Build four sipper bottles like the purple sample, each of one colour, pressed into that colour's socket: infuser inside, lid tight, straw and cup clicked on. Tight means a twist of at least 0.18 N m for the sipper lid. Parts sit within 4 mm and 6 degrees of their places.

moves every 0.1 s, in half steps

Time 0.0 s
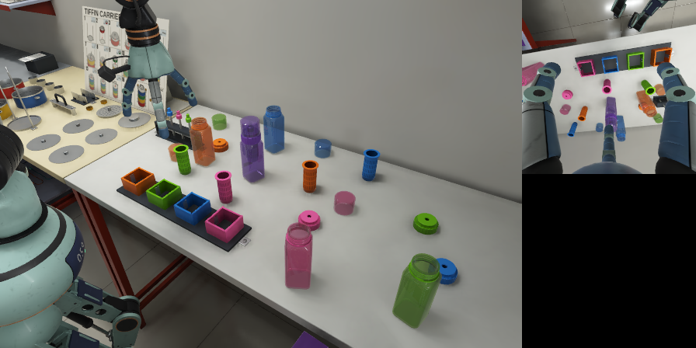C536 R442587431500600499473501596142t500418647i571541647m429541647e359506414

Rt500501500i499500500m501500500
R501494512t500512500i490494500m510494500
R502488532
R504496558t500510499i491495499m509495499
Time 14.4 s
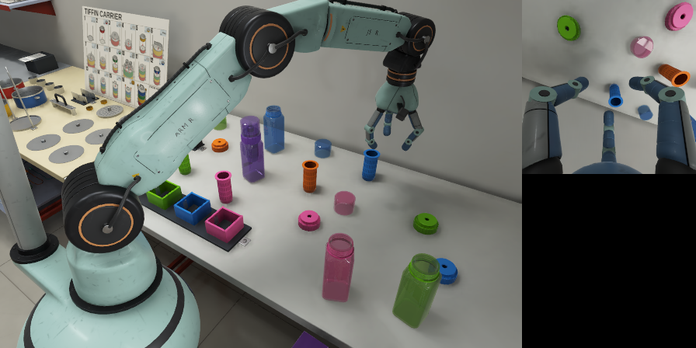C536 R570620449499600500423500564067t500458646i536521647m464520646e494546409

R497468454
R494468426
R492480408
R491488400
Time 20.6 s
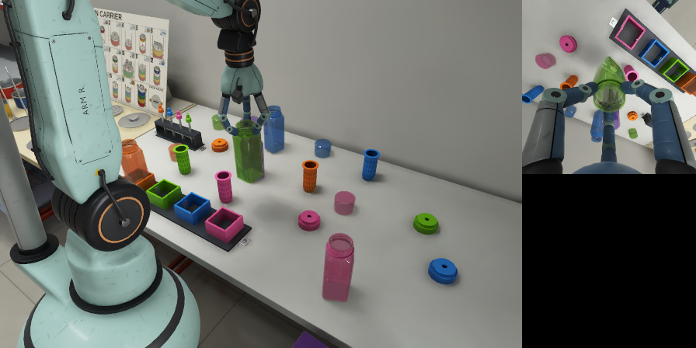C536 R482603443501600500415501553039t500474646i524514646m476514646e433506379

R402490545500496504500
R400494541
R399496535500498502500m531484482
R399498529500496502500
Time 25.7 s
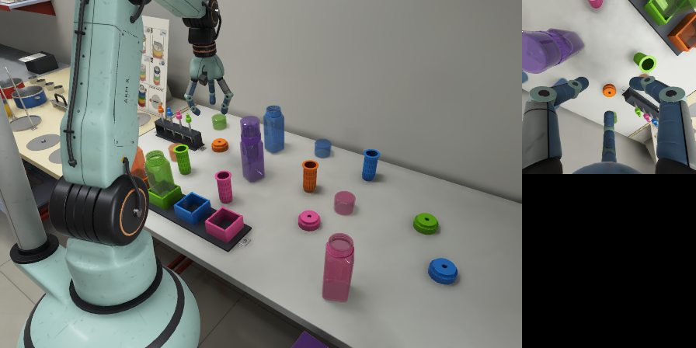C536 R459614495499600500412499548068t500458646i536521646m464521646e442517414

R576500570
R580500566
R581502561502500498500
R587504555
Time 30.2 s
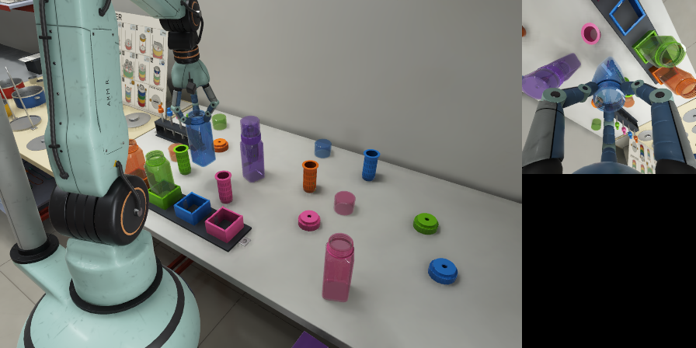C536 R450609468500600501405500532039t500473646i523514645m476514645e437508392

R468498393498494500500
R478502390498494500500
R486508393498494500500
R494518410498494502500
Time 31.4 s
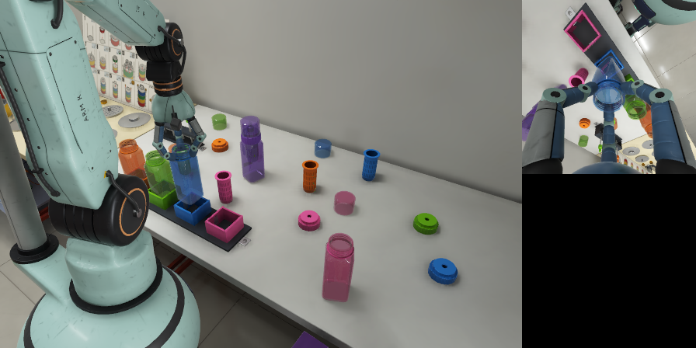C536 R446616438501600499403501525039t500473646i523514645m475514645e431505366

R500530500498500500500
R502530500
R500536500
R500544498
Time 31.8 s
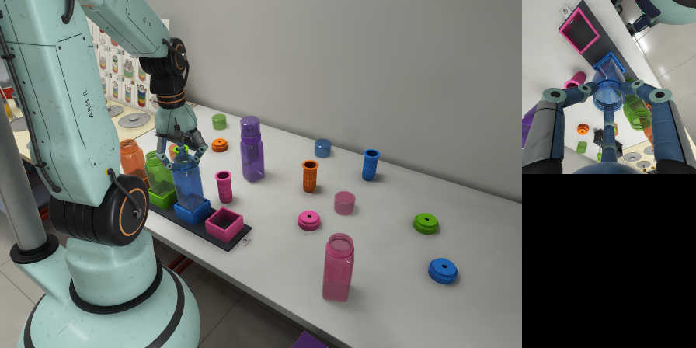C536 R446623438500600499403501524039t500473646i523514645m475514645e432505371

R500542498
R500536500
R500528500
R500520500m530483482
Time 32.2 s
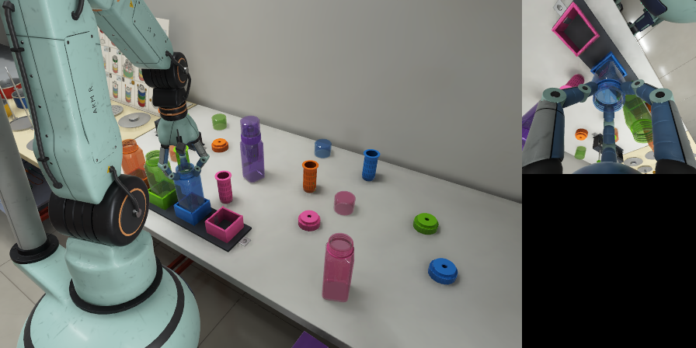C536 R446629438500600499403500525039t500473646i524513645m476514645e434506377

R502520498
hold
hold
R502506500
R500496500
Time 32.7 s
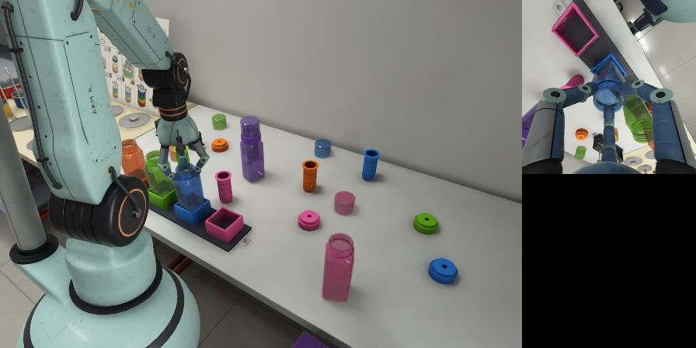C536 R446629437500600499403500525039t500473645i524514645m476514645e434506377

R500494500
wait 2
R502500500t500512495i484491493m516490493
R502498500t500500499i499500500m501500500
R502472500t500498500i502501500m498501500
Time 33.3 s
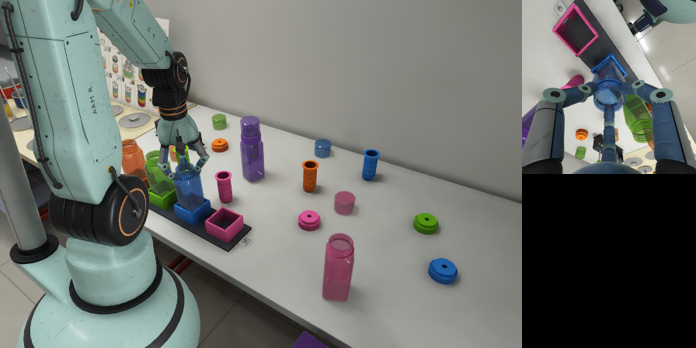C536 R446629437500600499403501525041t500473645i524515646m475515645e434506376

R508446499t500496500i503502500m497502500
R537442488t500489501i509504500m491505500
R568456474500502500500t500488501i510505501m491505501
R587474464
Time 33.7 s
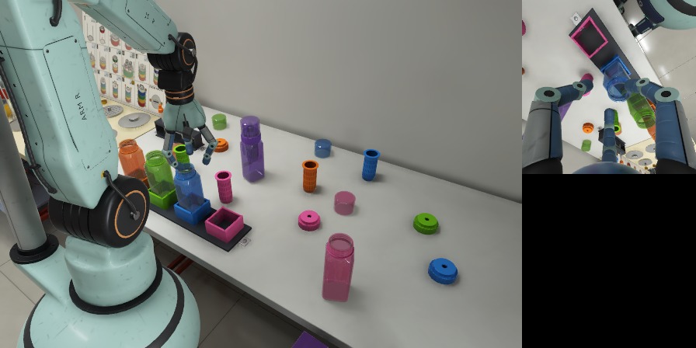C536 R454618435500600499403500525058t500463646i532518646m468519646e430505368

R596484457500502498500t500495500
R599488451500504498500m498501500
R594492445
R594494441498502498500
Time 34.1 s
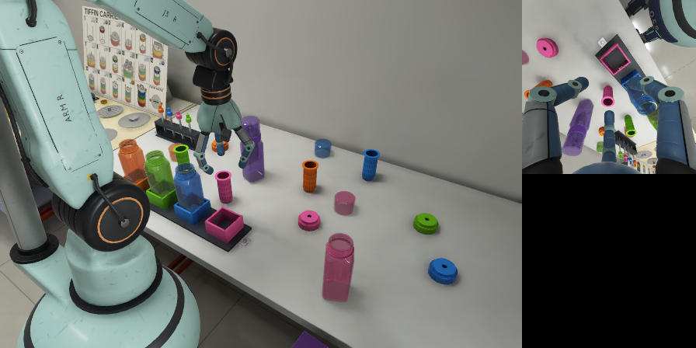C536 R475615425499600500404500527067t500458646i536521647m465521646e425505371

R594496439500502498500
R593498433500504498500
R589498432
R587498430498502496500
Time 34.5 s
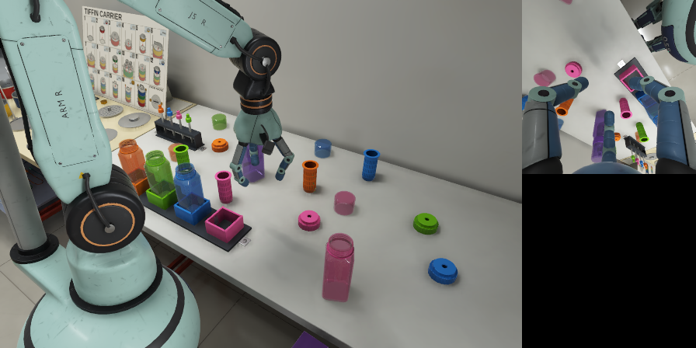C536 R495614411499600501404499529067t500458646i536521647m464521646e429505378

R584500426498502498500
R580504423498502498500
R579506419498504498500
R577508417
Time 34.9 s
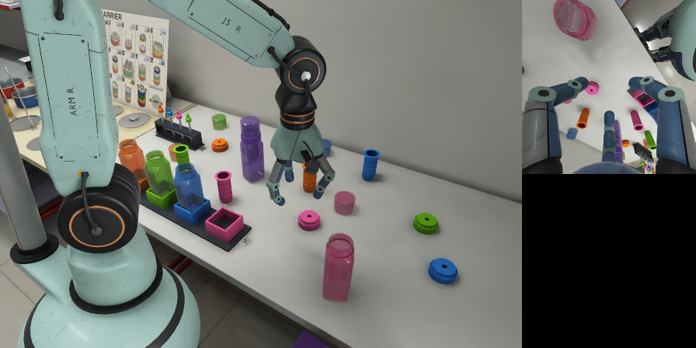C536 R513614395499600501405499531067t500458646i536521647m464521646e440507382

R569514418498502498500
R554526428498502498500
R538532445498502498500
R521522471498502498500
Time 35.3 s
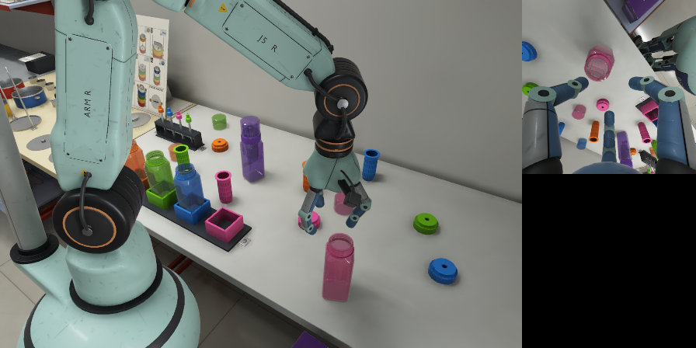C536 R525619380499600500405499532067t500458646i536521647m464521646e452509381

R505508491
hold
hold
R511494493
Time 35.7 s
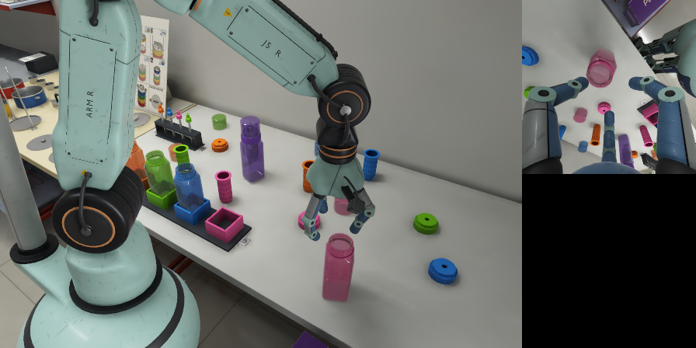C536 R526620379500600500405500533067t500458646i536521647m464521646e453509381

R521490488
R523498485
R521508488
R513510492
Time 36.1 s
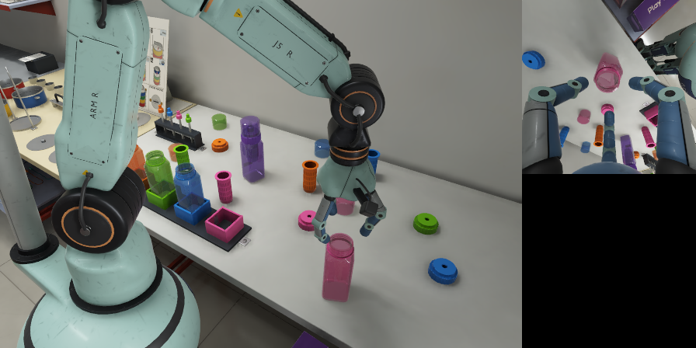C536 R530620376500600500405500533067t500458646i536521647m464521646e457510380

hold
hold
hold
hold
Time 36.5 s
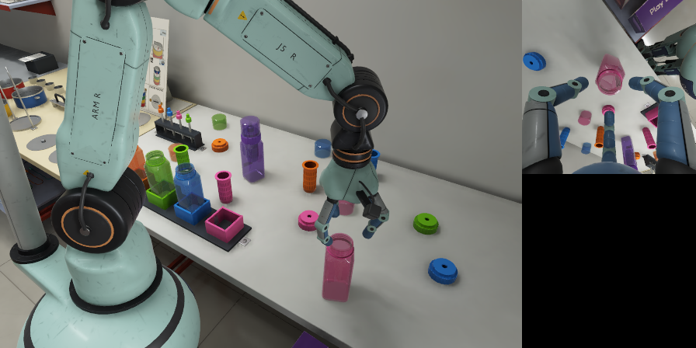C536 R531620376500600500405500533067t500458646i536521647m464521646e457511380

R500522498
R500546498
R500552500
R500544500
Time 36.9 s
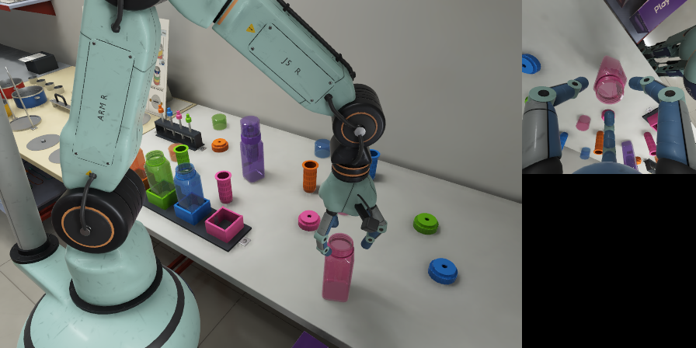C536 R531628375500600500405500533067t500458646i536521647m464521646e462512380

R500524500
hold
hold
hold
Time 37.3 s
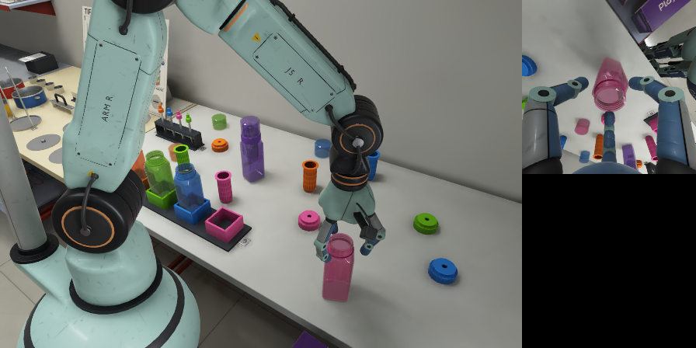C536 R531631375500600500405500533067t500458646i536521647m464521646e463513380

hold
Rt500511500i490494500m510494500
hold
Rt500511500i489494500m510494500
Rt500511500i491495500m510494500
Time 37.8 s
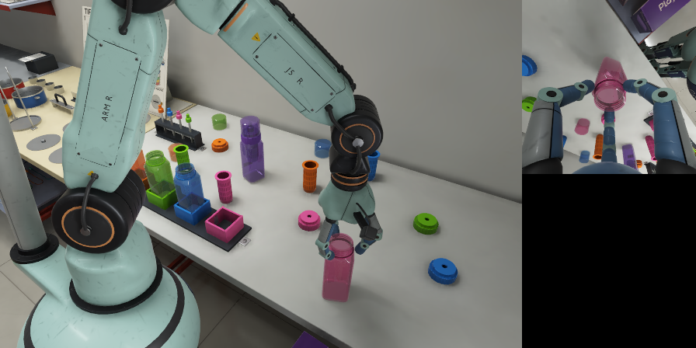C536 R531631375500600500405500533047t500469646i527515647m473516646e463513380

Rt500506499i492495497m507495498
Rt500512495i481489491m518490492
Rt500521489i470483481m529483482
Rt500524488i469483480m531483481
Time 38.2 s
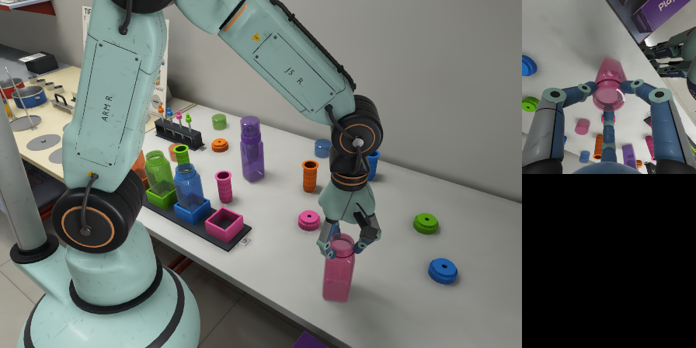C536 R531631375500600500405500533039t500473646i524513646m475514646e463513380

R496488502500504500500i469484481
R489464507500508500500
R470452523500512500500
R446454542500514500500
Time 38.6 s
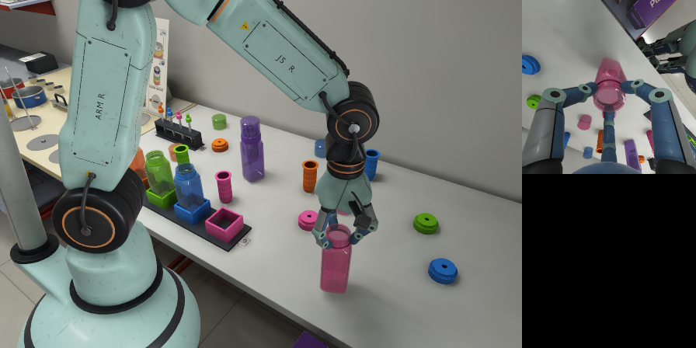C536 R528625378500600500407500538039t500473645i524513646m476514646e457511381

R428464556500514500500
R420472561502514502500
R417478564502514502500
R417482564500514502500
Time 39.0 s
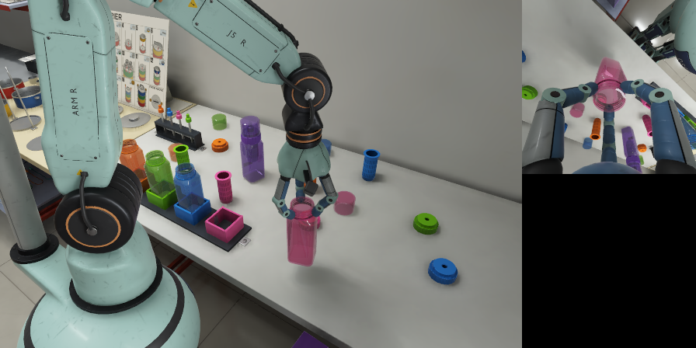C536 R511618390501600500412501548039t500473645i524513646m476514646e439507382

R415484564500514502500
R415486564502514502500
R417486564502514502500
R415488564502514502500
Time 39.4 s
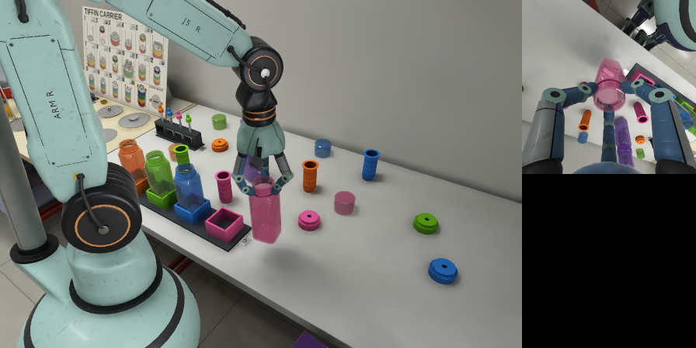C536 R493615404501600499418501557039t500473645i524513646m476514646e424505376

R417490564502514502500
R417490564500514504500
R422496559500514504500t500522490i468485481m530484482
R435502552502514502500
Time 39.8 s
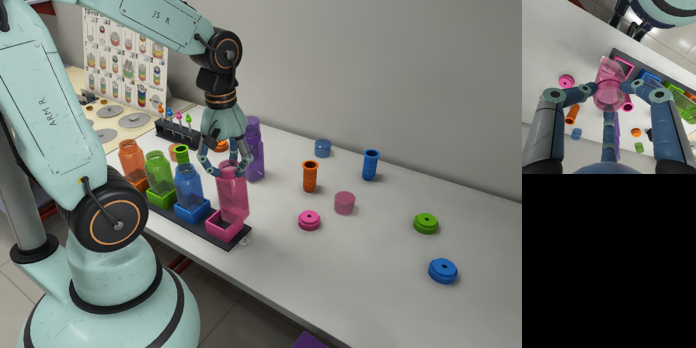C536 R475613417501600499424501565039t500473645i524513646m476514646e419506366

R456506535502512502500
R481504514
R496502504
hold
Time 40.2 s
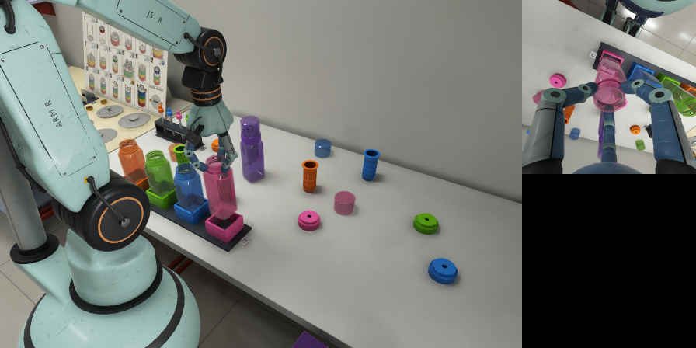C536 R469614422501600500428501569039t500474645i524513646m476514646e421506364

hold
R500514500500500502500
R500528498500500504500
R500530500
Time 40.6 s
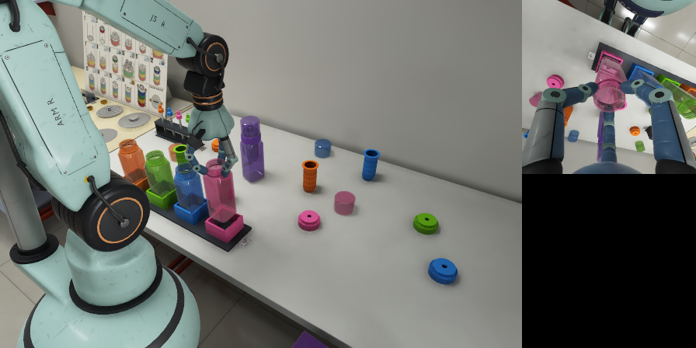C536 R469617421499600500428499569039t500474645i524513646m476514646e422505366

R500530500
R500538500
R500544500
R500542500
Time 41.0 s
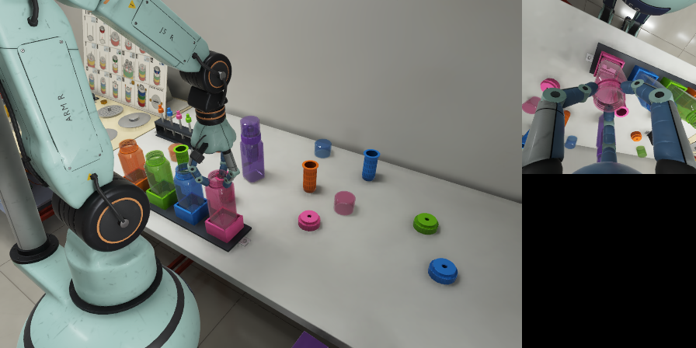C536 R469625421498600500428499569039t500474645i524513646m476514646e427505371

R500534500
R500526500
R500522498t500522489i469483481m530483482
hold
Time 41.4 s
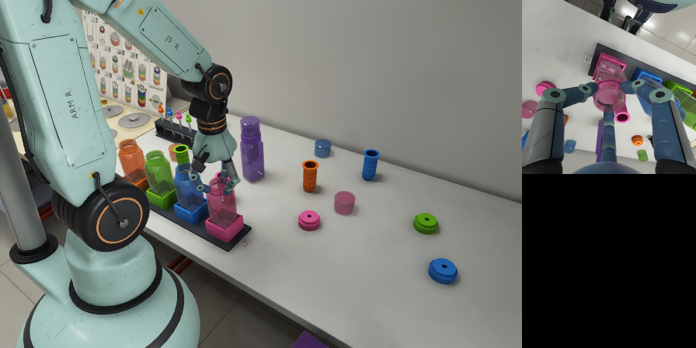C536 R469629421498600501428499569039t500474645i524513645m476514645e429505374

R500520500
hold
hold
R500506500
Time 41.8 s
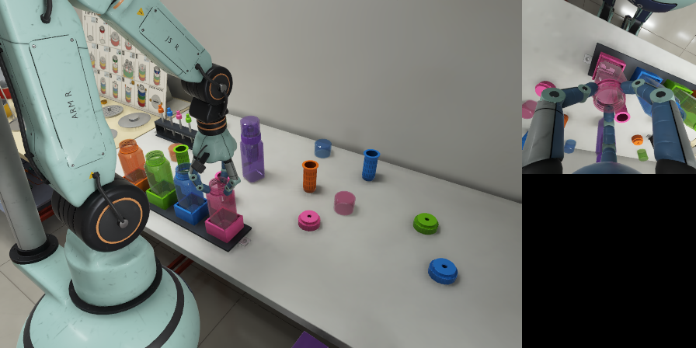C536 R469629421498600501428498569039t500474645i524513645m476514645e429505374

R500496500
R500494500
R500494500
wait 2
R500498500t500511496i483491493m516491493
Rt500500499i499500500m501500500
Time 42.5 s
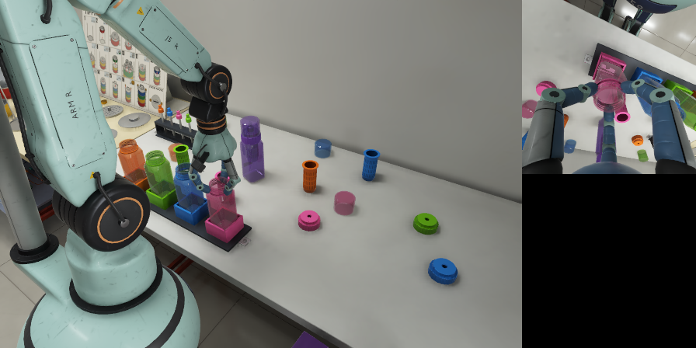C536 R469629421499600500428499569040t500473645i525513646m475514645e429505374

R500472500t500498500i502501500m498501500
R507448505t500496500i503502500m497502500
R528446519t500491501i508505500m492504500
R555462538t500491501
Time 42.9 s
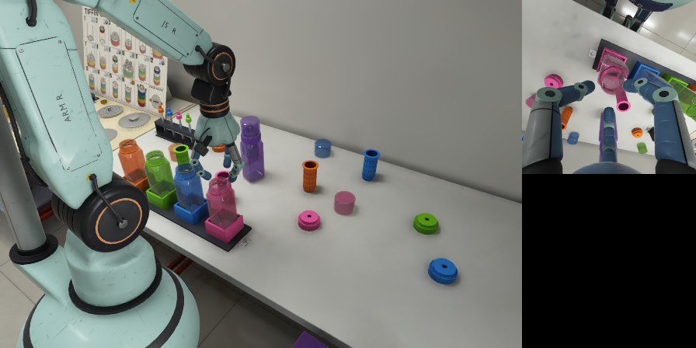C536 R473619424499600500428499569053t500466645i530517646m470517646e426505371

R576480554t500493501m494504501
R587496561t500496501i503502500
R589504560500500498500
R589508558
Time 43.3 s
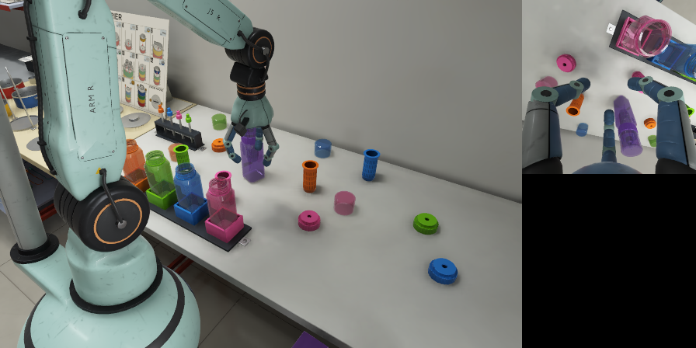C536 R491618437498600499428499569063t500461646i534519646m466520646e439507385

R587512561m499500500
R587514561
R589518560
R587524559
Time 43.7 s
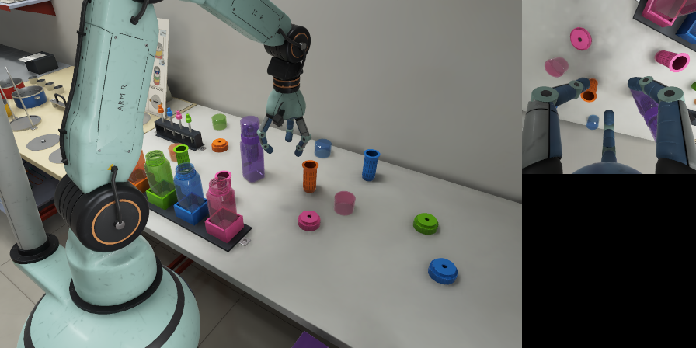C536 R510622451498600499428499569063t500461646i535519646m466520646e454513398

R585536557
R578548554502500496500
R555558538
R531558523
